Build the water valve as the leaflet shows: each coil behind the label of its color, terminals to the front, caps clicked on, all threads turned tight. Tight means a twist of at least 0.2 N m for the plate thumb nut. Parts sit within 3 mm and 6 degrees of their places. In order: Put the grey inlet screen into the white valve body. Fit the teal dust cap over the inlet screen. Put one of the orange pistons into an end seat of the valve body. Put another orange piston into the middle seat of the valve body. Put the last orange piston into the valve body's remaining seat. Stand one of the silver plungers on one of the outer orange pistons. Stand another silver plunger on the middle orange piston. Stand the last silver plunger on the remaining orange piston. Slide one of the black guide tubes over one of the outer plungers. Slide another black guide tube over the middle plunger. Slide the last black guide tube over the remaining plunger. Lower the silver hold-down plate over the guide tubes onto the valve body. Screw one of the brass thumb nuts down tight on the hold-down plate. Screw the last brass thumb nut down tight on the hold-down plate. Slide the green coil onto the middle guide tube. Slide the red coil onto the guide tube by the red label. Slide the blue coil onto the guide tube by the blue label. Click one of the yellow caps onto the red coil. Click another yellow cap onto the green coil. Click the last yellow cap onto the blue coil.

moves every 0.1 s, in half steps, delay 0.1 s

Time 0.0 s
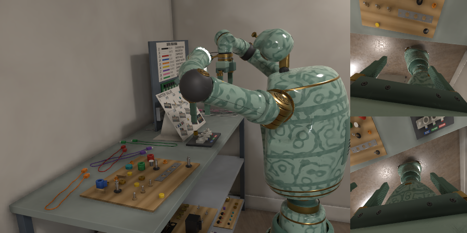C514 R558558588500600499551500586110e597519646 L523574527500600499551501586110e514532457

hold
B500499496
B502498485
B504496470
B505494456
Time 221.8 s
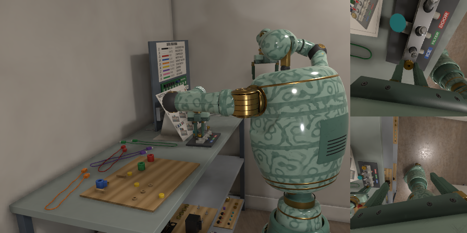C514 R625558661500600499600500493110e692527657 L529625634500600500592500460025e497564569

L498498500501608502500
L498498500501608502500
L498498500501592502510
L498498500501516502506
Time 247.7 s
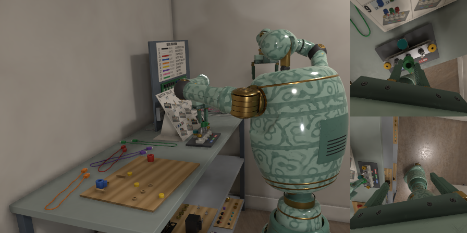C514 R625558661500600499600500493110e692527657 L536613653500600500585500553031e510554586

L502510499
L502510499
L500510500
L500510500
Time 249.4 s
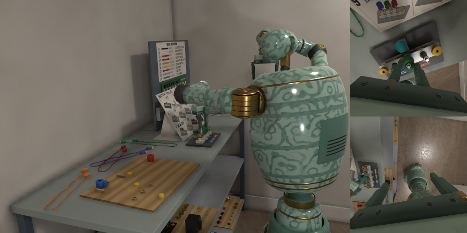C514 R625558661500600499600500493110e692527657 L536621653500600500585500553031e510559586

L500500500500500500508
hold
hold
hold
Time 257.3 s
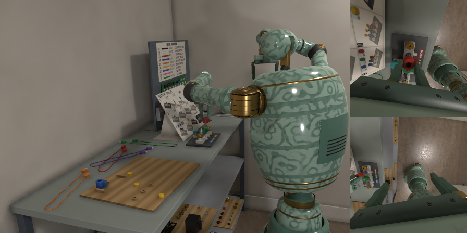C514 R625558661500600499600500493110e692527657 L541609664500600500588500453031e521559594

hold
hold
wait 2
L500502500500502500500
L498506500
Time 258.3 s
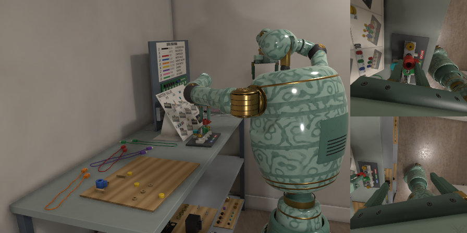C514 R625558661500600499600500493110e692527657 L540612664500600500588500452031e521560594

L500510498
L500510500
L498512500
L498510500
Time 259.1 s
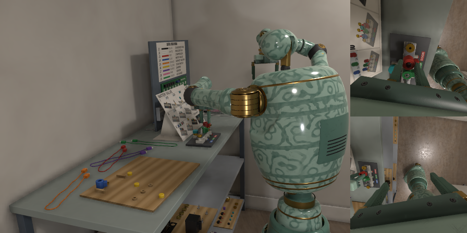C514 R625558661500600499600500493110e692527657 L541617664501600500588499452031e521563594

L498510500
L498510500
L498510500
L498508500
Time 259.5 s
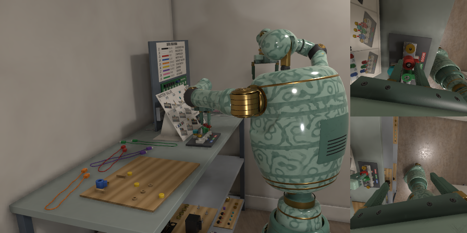C514 R625558661500600499600500493110e692527657 L541619664501600500588499452031e521564594

L498506500
hold
hold
L498500500501500502510
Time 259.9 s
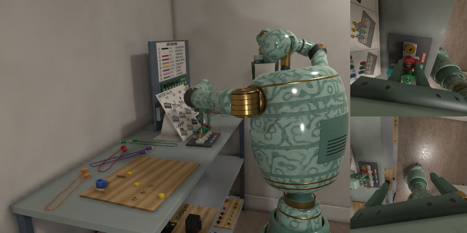C514 R625558661500600499600500493110e692527657 L541620664501600500588499452031e521565594

L498500500501500502509
L500498498500500500500
hold
hold
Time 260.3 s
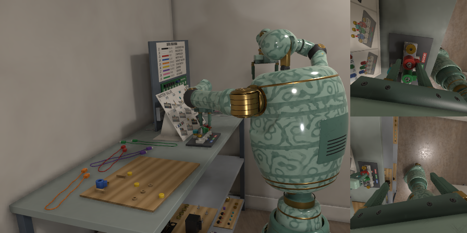C514 R625558661500600499600500493110e692527657 L540620664500600500588500452040e521565594

hold
L500480500
L495460495
L475452467500498500500
L450458436500494500506
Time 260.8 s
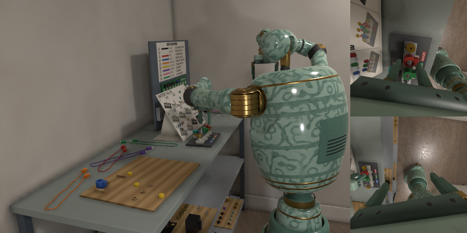C514 R625558661500600499600500493110e692527657 L540616664500600500588500452040e520563594

L432476416500490500500
L426496408498490500500
L424504406498490500500
L422506405498490500500
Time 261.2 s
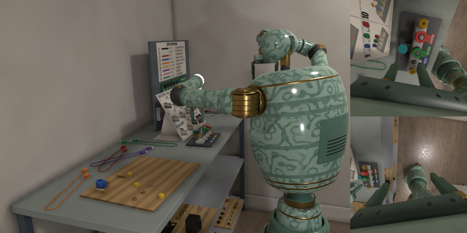C514 R625558661500600499600500493110e692527657 L527611648500600501591500458046e504560579

L423506403498490500500
L423506403498492500500
L424506406498492500500
L424508406498490500500
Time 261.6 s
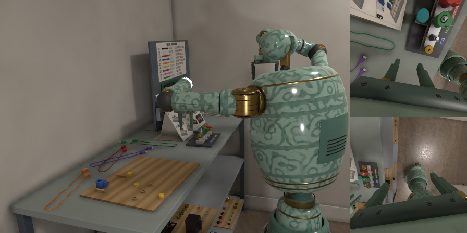C514 R625558661500600499600500493110e692527657 L510612627500600501593500464046e491561557

L423508403498490500500
L423506403498490500500
L422506405498490500500
L422506405500490500500
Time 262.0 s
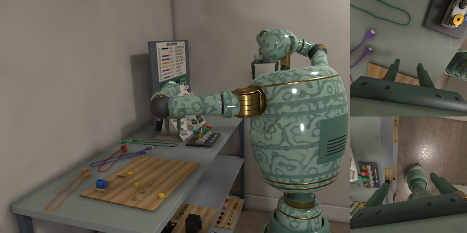C514 R625558661500600499600500493110e692527657 L493614607500600500596500471046e486562535

L424506406500490502500
L424506406498492501500
L424506406498492500500
L424506406500490500500
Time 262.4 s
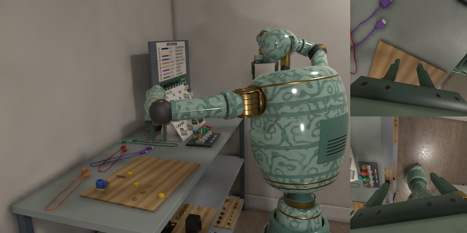C514 R625558661500600499600500493110e692527657 L476615586500600500597500478046e487563515

L424506406500490502500
L426506408500490502500
L426504408500490502500
L424504407498490500500
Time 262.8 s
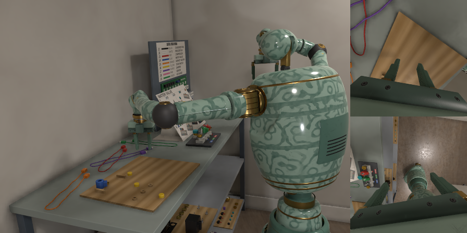C514 R625558661500600499600500493110e692527657 L460616566500600500599500485046e491562501

L424506407498490500500
L426506408500492502500
L426506406500492502500
L426504408500490502500
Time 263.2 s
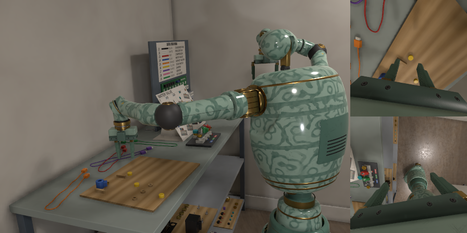C514 R625558661500600499600500493110e692527657 L443618546501600500600499492046e494561494

L427506410500490502500
L431508418500492502500
L447516438500494502500
L465522459500494502500
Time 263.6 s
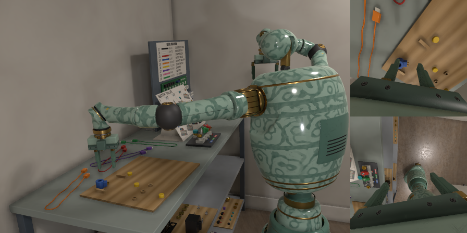C514 R625558661500600499600500493110e692527657 L427619526501600500600499498046e493562497

L482524479
L495522497
L500512502
hold
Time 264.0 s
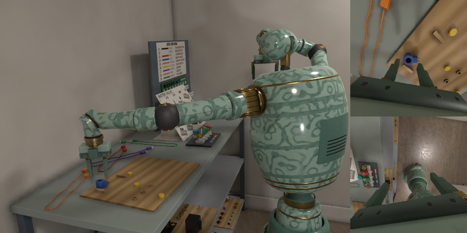C514 R625558661500600499600500493110e692527657 L422624520501600500600499501046e491564500

L500500500
L500500500
hold
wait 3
L500510500500498500500
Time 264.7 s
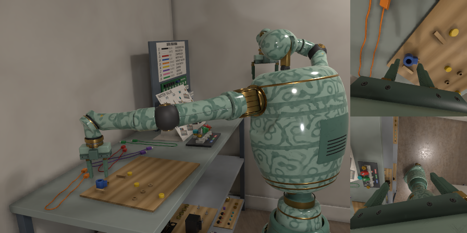C514 R625558661500600499600500493110e692527657 L422625520500600500600500501046e491564500

L500522500
L500522500
L500514500
L502506500
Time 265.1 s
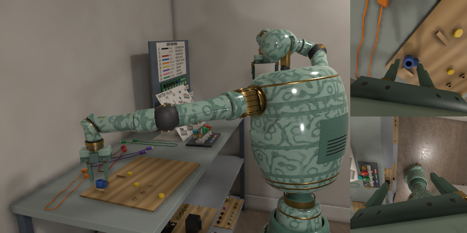C514 R625558661500600499600500493110e692527657 L422628520500600500600500502046e491565501

hold
hold
L500500500500500502460
L500500500500500502460
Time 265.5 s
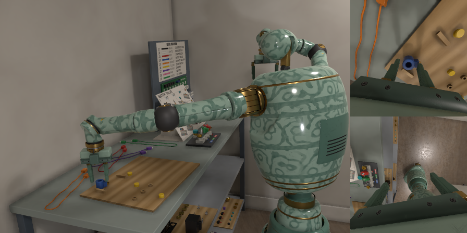C514 R625558661500600499600500493110e692527657 L422629521500600500600500502046e491565501

L500500498500500500469
hold
hold
hold
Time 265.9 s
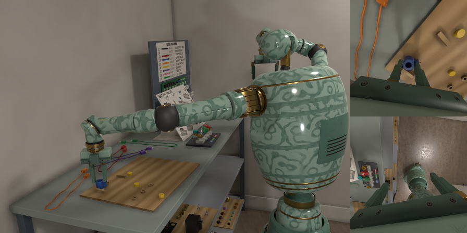C514 R625558661500600499600500493110e692527657 L422629521500600500600500502031e491565501

L500480500
L505462505
L533454535500504500500
L561458564500508500500
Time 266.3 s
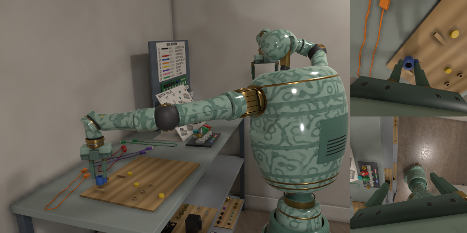C514 R625558661500600499600500493110e692527657 L423624522500600500600500502031e491564500

L576468584500510498500
L583478592500512498500
L586484595500512498500
L588484595501510496500
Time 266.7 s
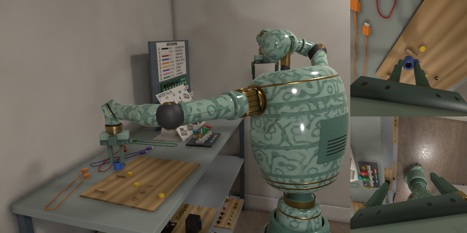C514 R625558661500600499600500493110e692527657 L439618540499600499600501493031e494561493

L586484595501510496500
L586484595500512498500
L586484595500512498500
L586484595500510498500
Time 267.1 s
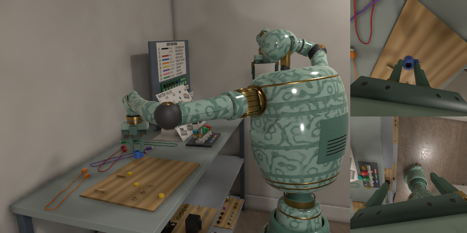C514 R625558661500600499600500493110e692527657 L458615561499600499599501485031e493562496

L586484595500510498500e478506558
L586484595500512498500e478500565
L586484595500512498500e479502577
L586484595500512498500
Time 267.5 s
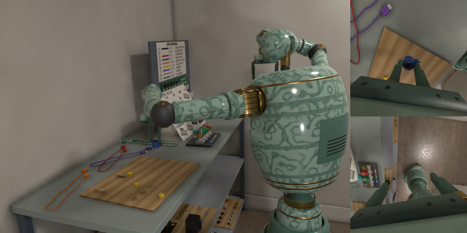C514 R625558661500600499600500493110e692527657 L477611581499600500597500477031e488563508

L585484592500512498500
L585482592500510500500
L585482592500510500500
L585484592500510498500
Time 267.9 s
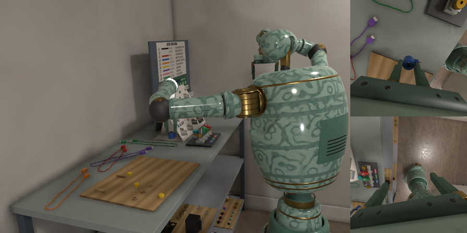C514 R625558661500600499600500493110e692527657 L495608602500600499595500469031e486563528

L585484592502510499500
L585482592502512500500
L585482592502512500500
L583484592502510499500
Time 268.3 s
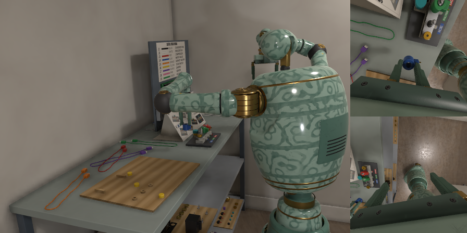C514 R625558661500600499600500493110e692527657 L513605622499600499592500461031e489560552

L578492587502510499500
L568502576502510499500
L548516555502508500500
L529526532
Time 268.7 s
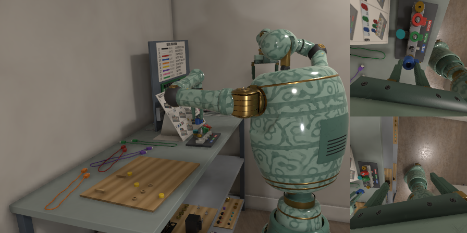C514 R625558661500600499600500493110e692527657 L530604640500600499589500455031e499558573

L513526513
L501520502
L498510500
hold
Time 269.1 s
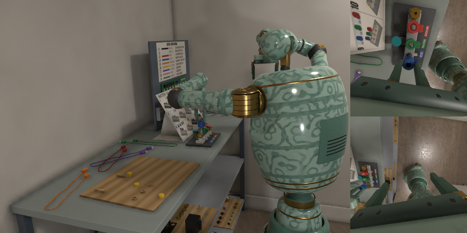C514 R625558661500600499600500493110e692527657 L532609643500600500589500454031e503562578

hold
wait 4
L502500499
L503504497500502500500
L503506497e500514500
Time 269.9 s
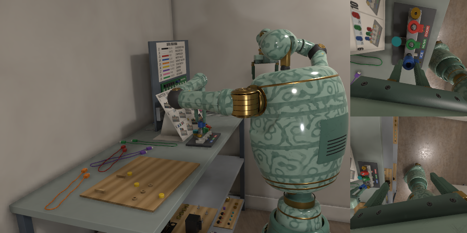C514 R625558661500600499600500493110e692527657 L532610643500600500589500454031e503562578

L500508498
L500510498
L500510498
L500510498
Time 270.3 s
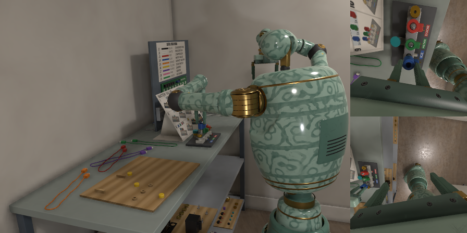C514 R625558661500600499600500493110e692527657 L532612643500600500588500453031e503565578

L500510500
L500510500
L500510500
L500510498
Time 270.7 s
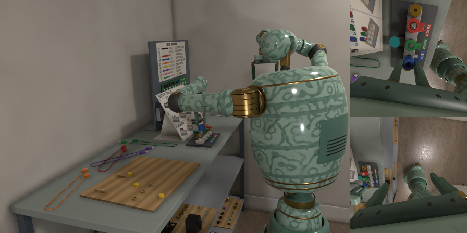C514 R625558661500600499600500493110e692527657 L532614643500600500588500453031e503566577

L500510498
L500510500
L500510500
L500510498
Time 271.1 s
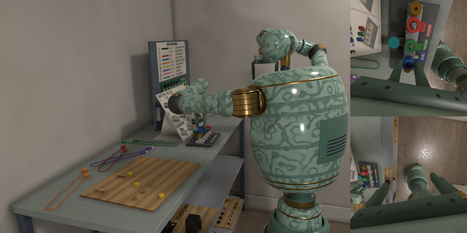C514 R625558661500600499600500493110e692527657 L532617643500600500588500453031e503568577

L500508498
L500508500
L500510500
L500508500
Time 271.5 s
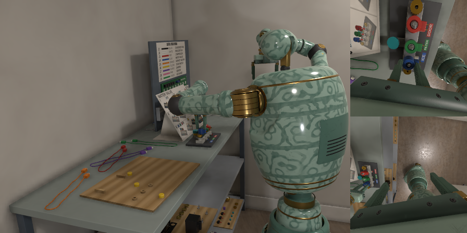C514 R625558661500600499600500493110e692527657 L532619643500600500588500453031e503569577

L498506500
hold
hold
L500500500
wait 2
L500500500500500500510
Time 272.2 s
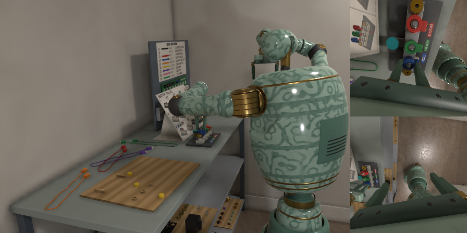C514 R625558661500600499600500493110e692527657 L532620643500600500588500453031e503570577

L498500500500500500509
hold
L500498498
hold
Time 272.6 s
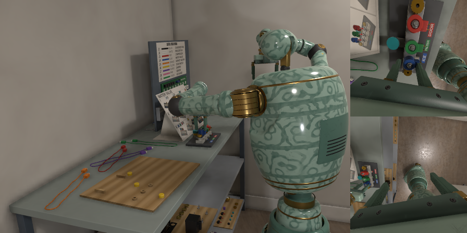C514 R625558661500600499600500493110e692527657 L532620643500600500588500453040e503570577

hold
hold
L500480500
L498460493500498500500
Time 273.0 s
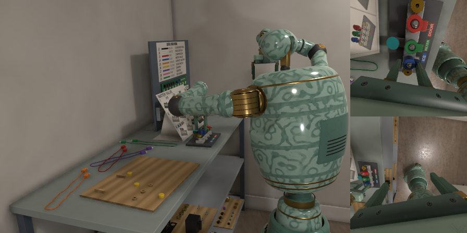C514 R625558661500600499600500493110e692527657 L532620643500600500588500453040e503570577

L483454467500492500500
L464460438500486500495
L450478416500484500500
L446498407498484500500
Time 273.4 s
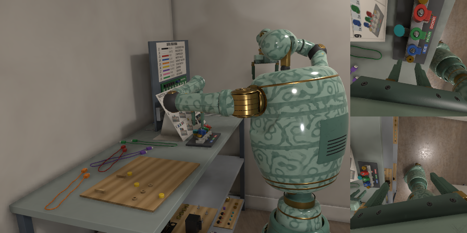C514 R625558661500600499600500493110e692527657 L527611634500600500592501460035e498564571

L444508406498482500500
L444510406498482500500
L444512406498482500500
L445512404498482500500
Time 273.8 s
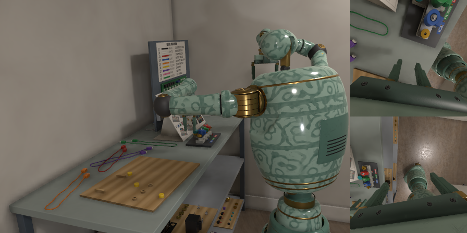C514 R625558661500600499600500493110e692527657 L515613614500600500596500472035e488563550

L445512404500482500500
L444512406500484500500
L444512406498484500500
L444512406498482500500
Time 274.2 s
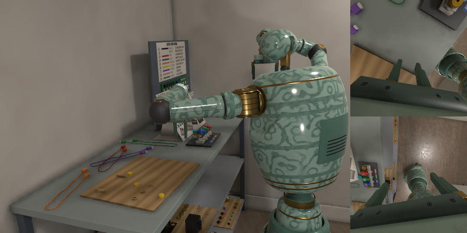C514 R625558661500600499600500493110e692527657 L502615594500600501599500485035e486564526

L444512406498482500500
L445510404498482501500
L444510406500482502500
L444510406500482500500
